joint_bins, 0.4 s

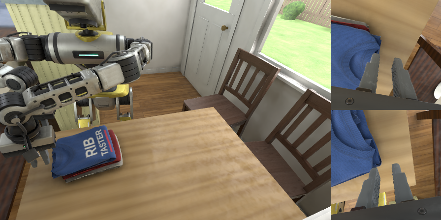R joints 104 45 -100 125 -85 87 -110, 353 -153 909, 4 -7 -100, 16 -98 7, 20. L joints 101 -11 -104 54 111 -80 -102, 480 -116 911, -1 -8 -100, 26 -96 7, 20. Torso joints 341. Base. Camera 833 164 1395, -75 19 -64, 17 98 9

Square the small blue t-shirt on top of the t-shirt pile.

129 115 125 126 129 126 137 55 130 142 127 150 126 134 134 56 129 128 128 128
